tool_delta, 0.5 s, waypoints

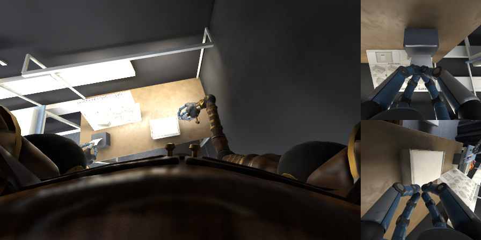R 5 982 413, -69 71 -13, -62 -50 60, 12, tips 0 -16 179, 16 0 179, 0 16 179, -15 0 178. L -651 970 175, -17 64 74, -59 54 -60, 2, tips 0 9 180, 10 -1 180, -1 -12 179, -13 -1 178. Base. Head 2 69. Camera 1130, 0 93 36, 100 0 0

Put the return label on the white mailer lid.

R500500500500500500501t500500500i500500500m500500499r500500500 L486487484500500501498t500491494i489501494m501511493r506501497 B500500500 E499500
